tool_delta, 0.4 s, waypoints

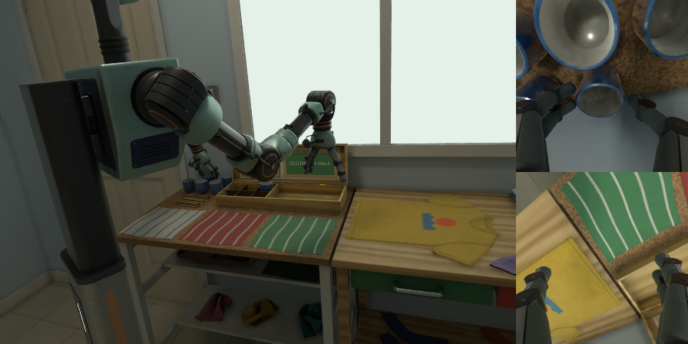R 180 394 1153, 0 100 0, -63 0 78, 126, tips 0 -75 146, 12 74 147, -12 74 147. L -299 541 1705, 17 96 23, -80 0 60, 65, tips 0 42 145, 12 -41 147, -12 -41 146. Base. Camera 599, -3 30 95, 99 10 0

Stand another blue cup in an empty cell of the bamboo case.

R500500500500500500500 L501499500500500500491t500495500i500505500m500505500 B500500500
